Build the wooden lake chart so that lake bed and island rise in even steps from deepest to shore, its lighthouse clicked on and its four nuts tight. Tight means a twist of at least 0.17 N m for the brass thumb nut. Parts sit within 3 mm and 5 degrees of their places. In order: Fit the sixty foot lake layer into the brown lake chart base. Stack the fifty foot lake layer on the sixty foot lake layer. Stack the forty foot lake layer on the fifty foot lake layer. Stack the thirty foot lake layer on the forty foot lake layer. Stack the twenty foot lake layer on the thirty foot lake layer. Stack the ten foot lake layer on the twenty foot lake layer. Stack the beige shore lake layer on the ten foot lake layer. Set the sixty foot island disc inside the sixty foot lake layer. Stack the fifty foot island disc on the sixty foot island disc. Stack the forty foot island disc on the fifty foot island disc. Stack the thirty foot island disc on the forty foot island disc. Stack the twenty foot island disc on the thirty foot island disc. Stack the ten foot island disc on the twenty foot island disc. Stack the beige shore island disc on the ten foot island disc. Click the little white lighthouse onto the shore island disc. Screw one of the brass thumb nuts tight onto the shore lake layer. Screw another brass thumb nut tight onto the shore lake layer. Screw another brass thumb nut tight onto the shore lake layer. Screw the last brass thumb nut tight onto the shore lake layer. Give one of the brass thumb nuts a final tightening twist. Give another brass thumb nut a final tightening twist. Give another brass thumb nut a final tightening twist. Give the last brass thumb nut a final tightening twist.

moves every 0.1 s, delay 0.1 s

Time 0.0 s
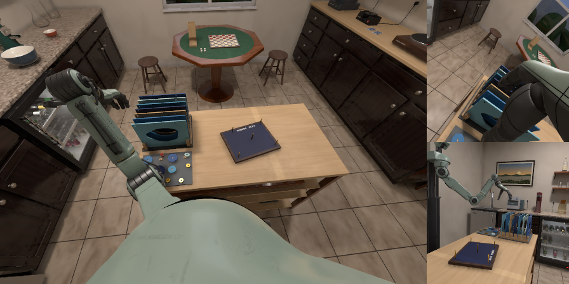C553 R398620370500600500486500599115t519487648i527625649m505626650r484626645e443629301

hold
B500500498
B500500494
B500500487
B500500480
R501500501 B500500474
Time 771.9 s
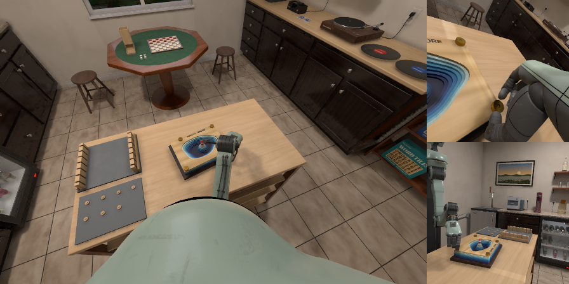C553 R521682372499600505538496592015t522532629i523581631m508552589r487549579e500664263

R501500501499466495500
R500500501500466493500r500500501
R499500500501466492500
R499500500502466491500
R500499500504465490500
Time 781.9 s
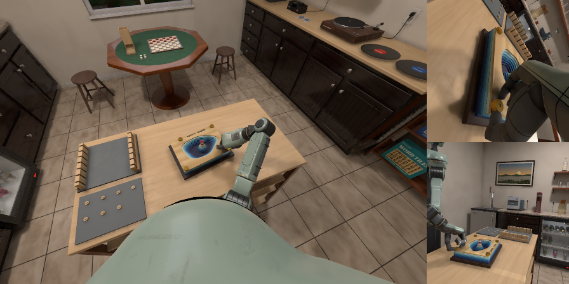C553 R520683374493594534401496490013t522533628i523579631m508553589r487548580e519653288

Ri500495500
hold
R500500500500501500500t500499499i500498499
R500500500501505500500t501503499i501495498m500500497r500501497
R500500500501511500500t501507497i502493496m500499496r500500496
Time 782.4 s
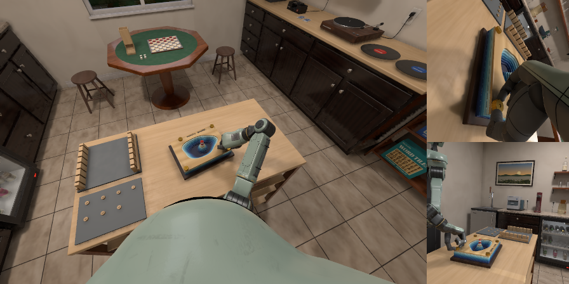C553 R520683374494594535400496492008t522536628i524574630m508553589r487548580e518653287

R501500500501521500500
R501500500501531500500t501508497i501492497m500500496r500500497
R501500500499535500500m500500496r500500497
R501501500497536501500m500500496r500500497
R501501500495536504500t501507497m500500496r500501497
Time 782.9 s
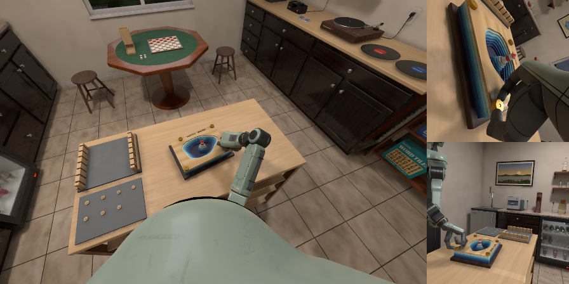C553 R521683374511594532409496541007t522537628i524574631m508552583r487549574e512659276

R501501500493536506500i502491496m500500496r500501497
R501501500493535507500m500500496r500501497
R501501499493534508500m500501497r500501497
R501501499494534510500i501491496
R501501499496534511500m500502498r500501498
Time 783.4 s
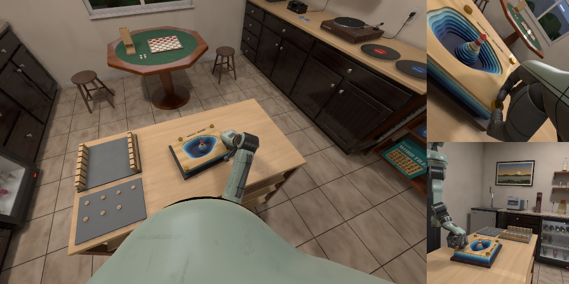C553 R521683373513599511455496589007t522537628i524574631m508553577r487550569e506662268

R500501498498535510500
R500501498499534508500
R500501498500533506500
R500501498500533505500
R500501498501533505500
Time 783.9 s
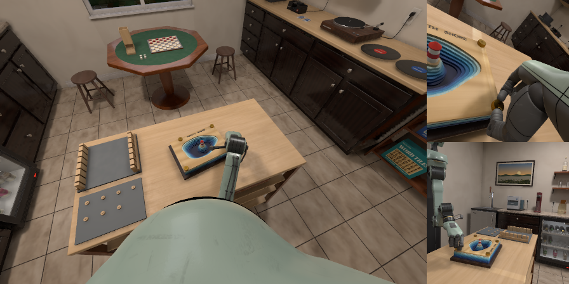C553 R521683372501600505519495598008t522537628i524574631m508554575r487551568e502664263

R500501498502533505500
R499501498504533505500
R499501498505533505500
R499501498505533506500
R499501499505533505500
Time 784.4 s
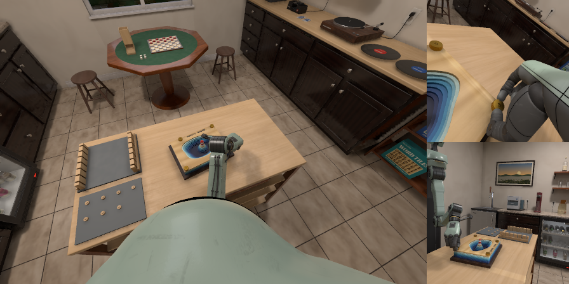C553 R521683372495599513574495567008t522537628i524574631m508554575r487551568e499664262

R499501499506534503500
R498501499505535502500
R498501499504536501500
R498501500503535500500
R499501500502533500500
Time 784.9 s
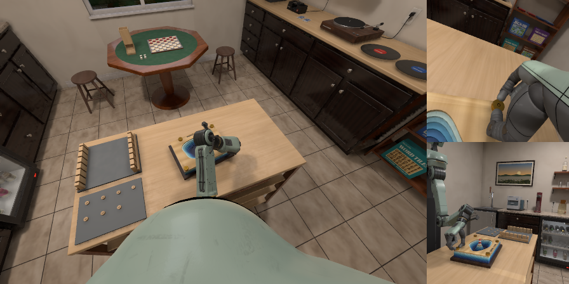C553 R520684372503597524600495506008t522537628i524574631m508554575r487551568e495662270

R499501500501526500500
R500501500500517500500
R500501500499508500500
hold
hold
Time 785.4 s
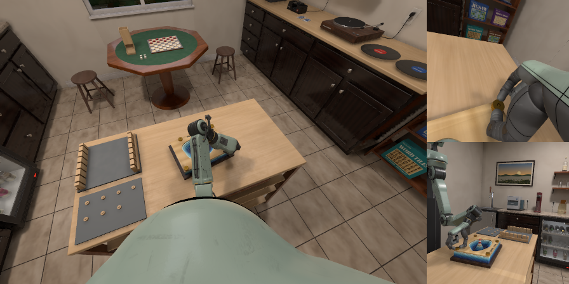C553 R520684372512597522596495472009t522537628i524574631m508554575r487551568e492658282

R501500500t501506499i501493497r500501500
R501499500500498500500t500502499i500497499
Rt500499500i500501500r500499500
R500499500501498500500r500499500
R500498500501494500500t500499500i500501500
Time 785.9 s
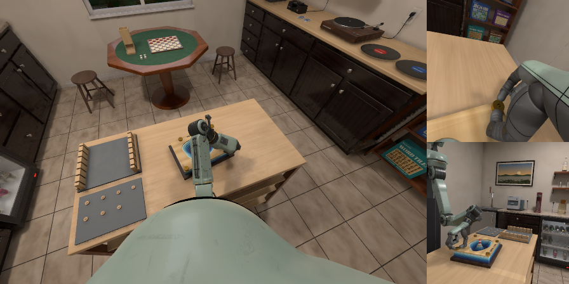C553 R521683372511597522596495473010t522536628i523575631m508554575r487551568e492658282

R501498500500487500500t500499500i500501500
R501498500499476500500t500497499i500503499
R501499500498467500500t500494500i499506499m500499504r500499503
R501499500497463500500t500496500i499504499m500498508r500499506
R501499500496462499500t500499501m500498509r500499506
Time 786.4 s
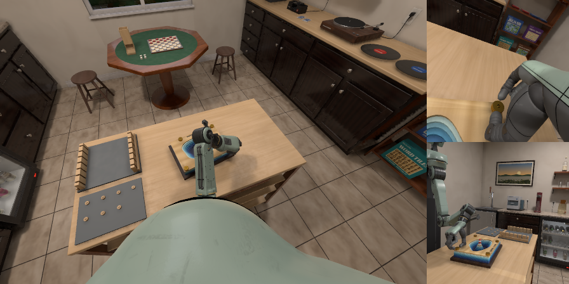C553 R521683372501597522599495514017t522531628i523580630m508554578r487550569e495661273

R501499501495463498500t500502500m500499509r500499507
R501500501495465497500r500499506
R501500501495466496500t500501500m500500504
R501500500495467495500
R501499501496467494500r500500501
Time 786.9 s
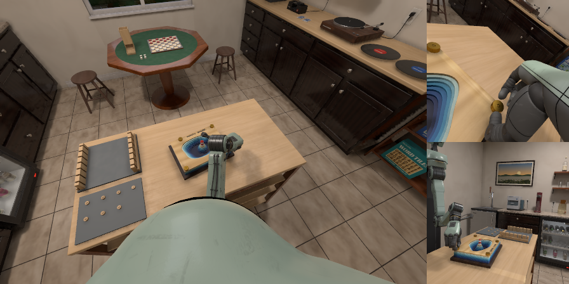C553 R521683372495599510567496574016t522531629i523581630m508552589r487548579e498664263

R500499501497466494500
R500500501498466495500r500500501
R501500501499467495500
R501500501499467495500
R500499501500466494500
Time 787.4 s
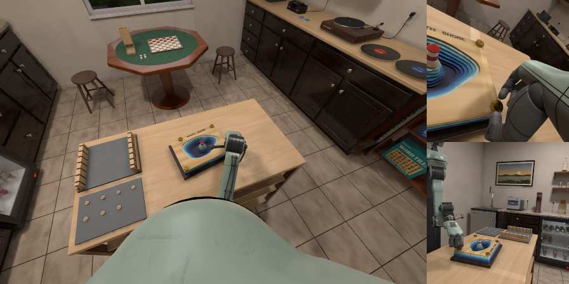C553 R521682372503600504503496600016t522532629i523581630m508552589r487548580e503663265

R499500501501465492500
R499500500503465490500
R500500500505465489500
R500500500506465490500
R500500500507465492500
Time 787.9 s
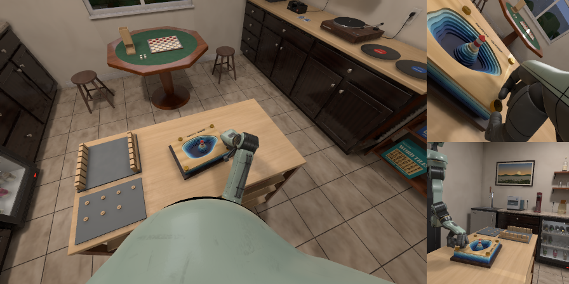C553 R521682373515598515445496583016t522532629i523581630m508552589r487548580e506662268

R500501500507465493500
R500502500506464495500
R499503500505465497500
R500503500503473499500
R500502500501482500500
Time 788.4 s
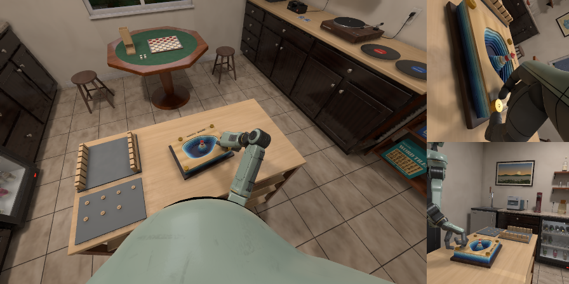C553 R520683374508593536405496531016t522532629i523581630m508552589r487548580e512660275

R500500500500491500500
hold
hold
hold
R500501500500501500500t500504500i500496500
Rt500505500
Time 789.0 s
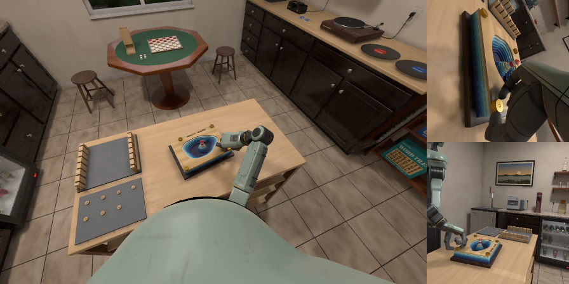C553 R520683374503593537402496520015t522532629i523581630m508552589r487548580e514658279

R499500500500501500500i500495500
Ri500495500
R500500500i500496500
R500500500500501500500t500502500
R500501500500506500500t500503500i500498500
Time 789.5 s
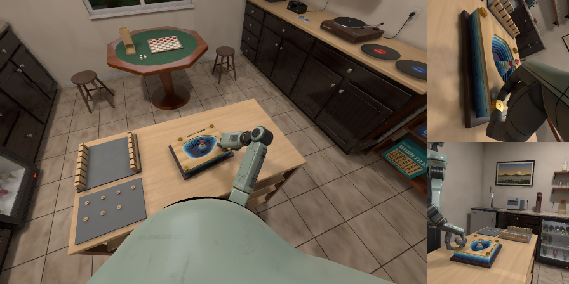C553 R520683374504593537402496521008t522536629i524574631m508552589r487548580e514658278

R501501500499512500500t500504500
R501501500497522501500t501502499i501496499r500500499
R501501500495531502500t501505497i501493497m500500496r500500497
R500501500494535504500t501507496i502491496r500500496
R501501500493536506500m500500496
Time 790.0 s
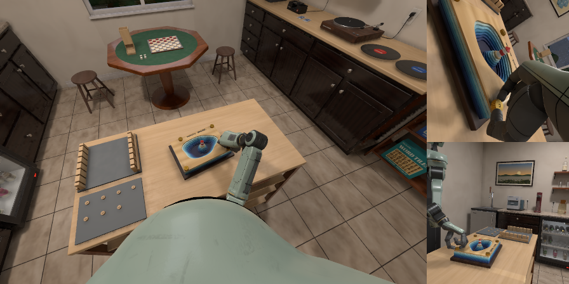C553 R521683374514595527418496557007t522537629i524574631m508552587r487548578e510661273

R501501499493536508500m500500496r500500496
R501501499494536509500m500500496
R500501499495535510500m500500496r500500497
R500501498496535511500m500500496r500501497
R500501498498535510500
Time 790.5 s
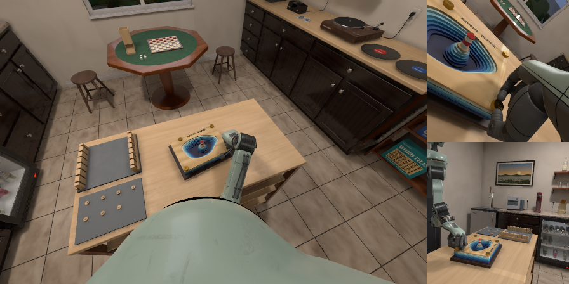C553 R521683373509599507472496596007t521537629i524574631m508552581r487548573e505663267

R499501498500535507500m500500496r500501497
R499501498501534506500
R499501498501534505500m500501498r500501497
R499501498501534505500
R499501498503534506500
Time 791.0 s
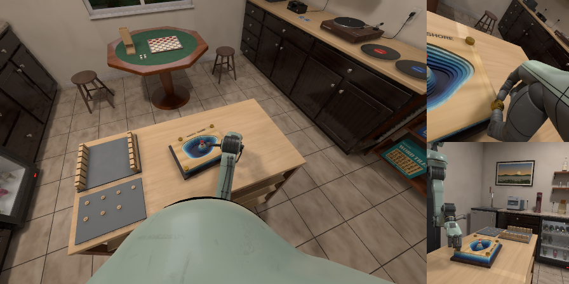C553 R521684372499600505537496593008t521537628i524574631m508553576r487550568e501664263

R499501498504534506500t502508497m500501499r500501499
R498501498505534505500
R498501499505534505500
R498501499506535504500
R498501499505535502500
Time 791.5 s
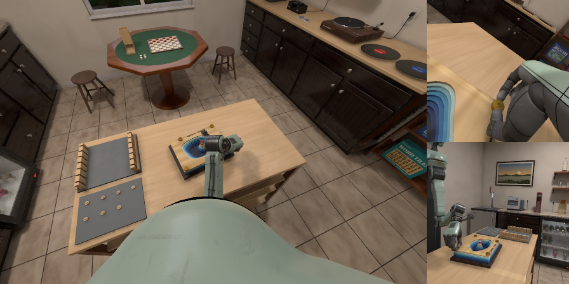C553 R521684372495598517586496551008t522537629i524574631m508554575r487551567e498664263

R498501500504528501500
R499501500502519501500
R499501501501510501500
hold
hold
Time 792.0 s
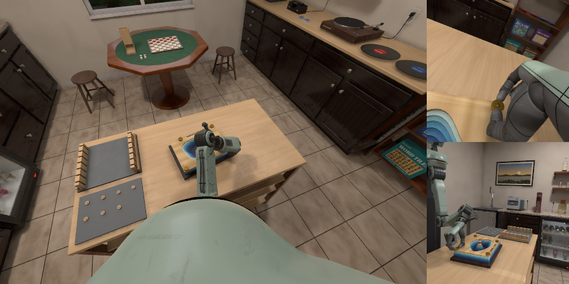C553 R521684372501597524599495515008t522537629i524574631m508554575r487551567e495662270

R499500501499499500500t501507497i501493497
R499499501t500503499i500497499
R499499501499499500500t500499500i500500499
R499498501500498500500i500501500
R500498500499493500500t500499500
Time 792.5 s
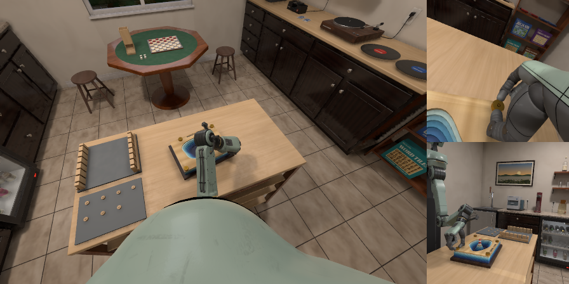C553 R520683372501597523599496516010t522536629i524575631m508554575r487551567e495662270

R500498500498487499500t500499500i500500499
R500498501497478499500t500497500i500502499
R500499501495469498500t500495500i499506499m500499503r500499503
R501499500495466497500t500496500i499507500m500499507r500499506
R501500500495466496500t500499500i499504500r500499506
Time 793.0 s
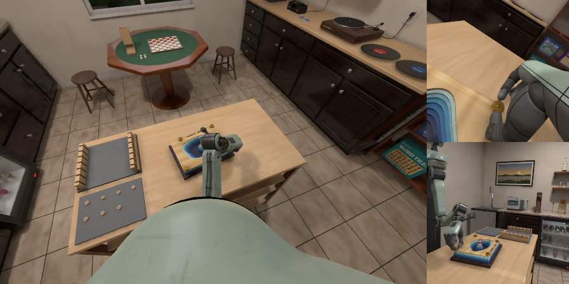C553 R520683372495599516584496554016t522531629i524580630m508553577r487551569e497663265

R501500500495467495500i499500500m500500507r500499507
R501499501496467494500i500499500m499500507r500499506
R500500501497467494500i500499500m499499506r500499505
R500500501498467494500r500499503
R501500501499467495500m500500502
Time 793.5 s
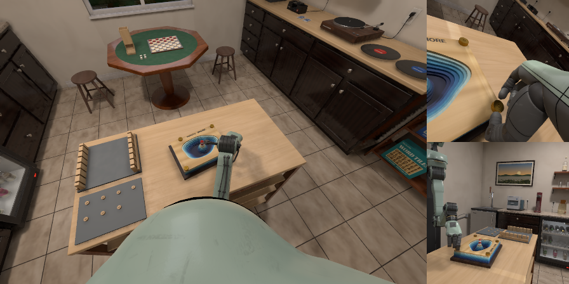C553 R521683372499600505535496594016t522531629i523582630m508552588r487549578e500664263

R501500501499466495500
R500500501500465493500
R500500500501465491500
R499500500502466490500
R499499500504466490500
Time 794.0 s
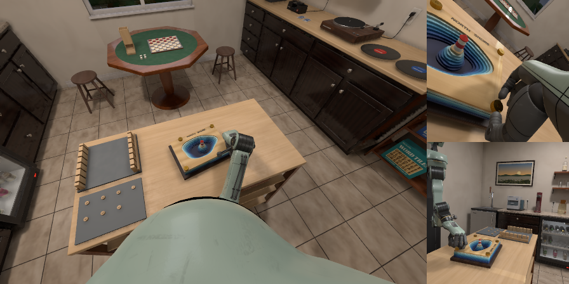C553 R521682372510599508470496595016t522532629i523581630m508552589r487548579e504663266

R500500500506465490500
R500500500507465491500
R500501500507465493500
R500501500507464495500
R500502500505463497500
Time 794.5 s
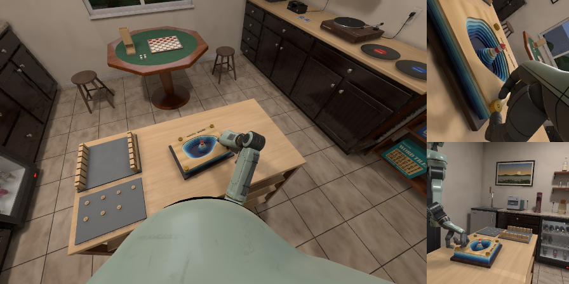C553 R521682374514595529416496555016t522532629i523581630m508552589r487548579e509661271

R500503500503466499500
R500502500501474500500
R500502500499484500500
R499501500499493500500
hold
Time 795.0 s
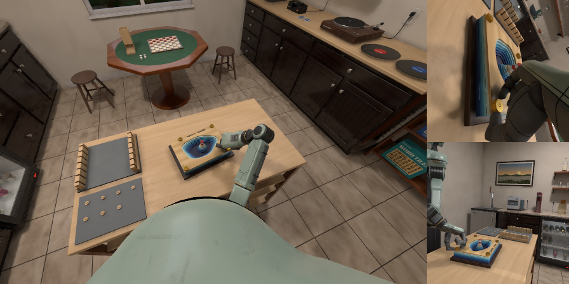C553 R520683374500593537401496509016t522532629i523582631m508552589r487548579e515657281

hold
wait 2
R500500500500501500500t500501500i500499500
R500501499t500504500i500495500
R500501499500501500500t500505500
Ri501495500
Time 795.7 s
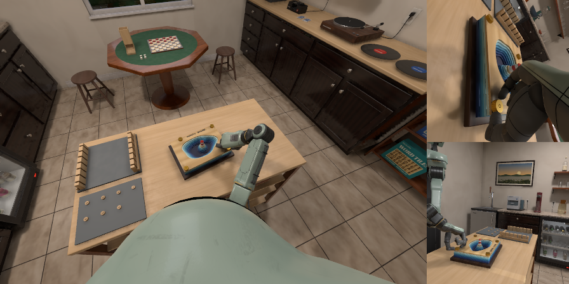C553 R520683374500593537401496510015t522532629i523581631m508552589r487548579e516657281

R500501500i501494500
hold
Rt500502500i500495500
R500502500500501500500t500503500i500494500
R500502500500502500500t500504499
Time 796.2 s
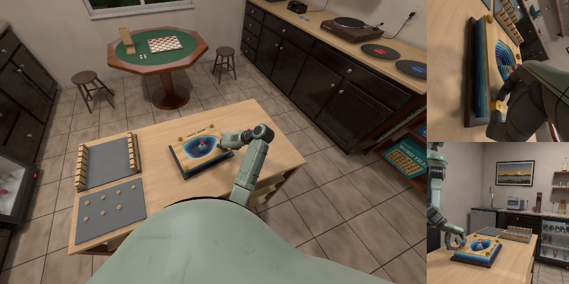C553 R520683374500593537401496511009t522535629i524574631m508553590r487548579e515657281

R500502500500503500500t501505499i501494499
R500502501500508500500i501493499
R501503501500513500500t501505498i501494497m500499499
R501503500499515500500t502514493i503485491m500499496r500501497
R501503500499515500500t503523488i505478485r500500496
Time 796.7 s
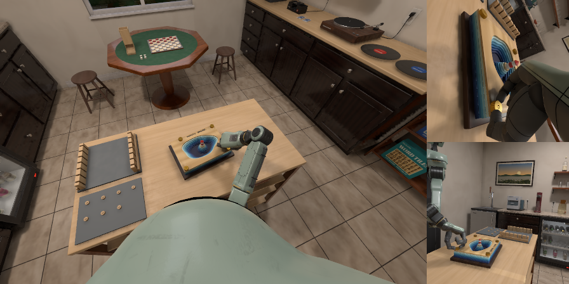C553 R520683374504593537403495523007t522536630i524572633m508553590r487548579e514658278

R500503500499511500500t503525487i505476484m500500496
R500503499499507500500m500500496r500500497
Rm500500496r500500497
R500503499500501500500m500500496r500500497
Rm500500496r500501497
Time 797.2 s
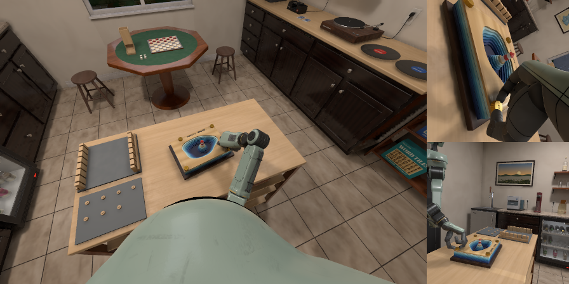C553 R520683374510593534408496539006t522536629i524572632m508552583r487549574e511660274

Rm500500496r500501497
R500503500500501500500
R500503500499504500500m500501497r500501497
R500503500499508501500
R500503500498513502500
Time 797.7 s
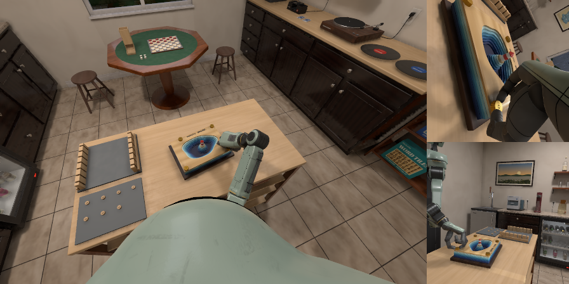C553 R520683374511593534409496542007t522536629i524572632m508553578r487550570e511660274

R500503500497516502500m500501499r499501499
R500503499497514501500
R500503499498511501500
hold
R500503499499502500500
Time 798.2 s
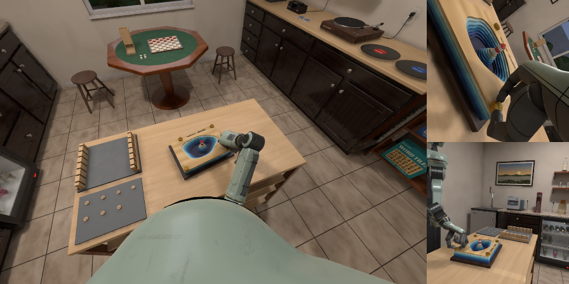C553 R521683374516595527422495562008t521536629i524572632m508554576r486551568e508662270

hold
hold
R499503499499503501500
R499503499498506502500
R499503499497511502500
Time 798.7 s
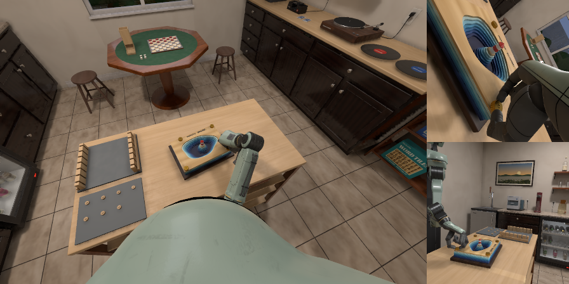C553 R521683374516595525425495566008t521536629i524572632m508554576r486551568e508662270

R499503499496515503500
R499503499496513503500
R499503499497509502500
hold
hold
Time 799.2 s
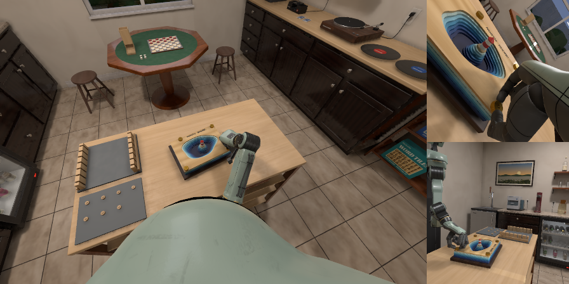C553 R521683373516597517440496580008t520536629i524572632m508554576r486551568e506662269

R500502499t504519491i504481489
R501501499500499500500t501507497i501493497
Rt500499500i500499500
R501500499i500501500
Rt500498500
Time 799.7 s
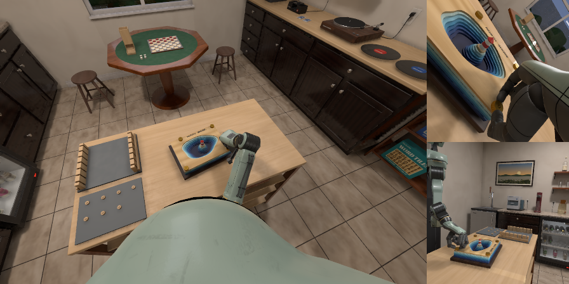C553 R521683373516597518439495579009t520535629i523574633m508554576r486551568e507662269

R501500500500499500500i500500499
R501500500501496499500t500496500i500502499
R501499500502491497500t501493500i499507498m500499504r500499503
R500498500504481496500t501495500i499509498m500500507r501498507
R500499499505472495500t501499500i499506499m500500507r501497508
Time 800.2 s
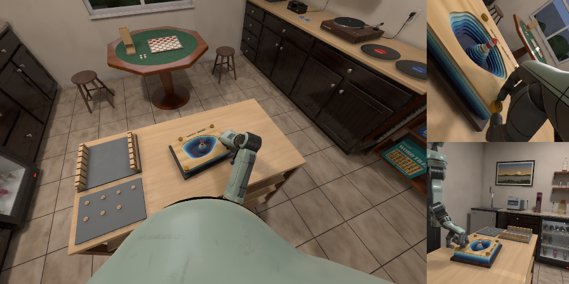C553 R521682373517596522431496572018t521529629i523579631m508553578r486551569e507662269

R500500499506468496500t501502500i500501500m500500507r500498507
R500501500505467498500t501503500i500498500m500499506r500499505
R500502500503467499500m500499505
R499502501501469500500
R500502501499476500500m500500502r500500501
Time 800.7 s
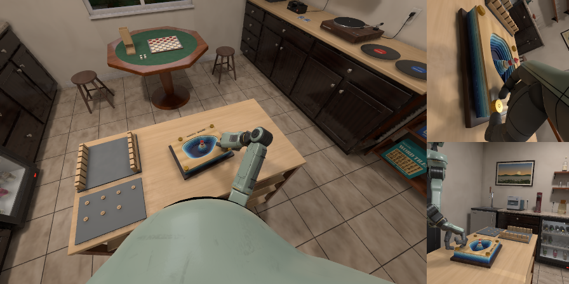C553 R520683374503593537402496519017t522531629i523582630m508553588r487548579e513659277

R500501500498485500500
R499501500499493500500
R499500500
hold
hold
R499501500t500501500i500498500
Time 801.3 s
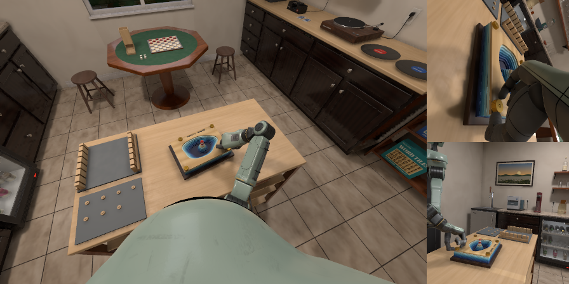C553 R520683374496593536400496499016t522531629i523581630m508553590r487548579e517655285

R498501500500501500500t500505500i500495500
hold
R498501500500501500500i500495500
Ri501495500
Ri501494500
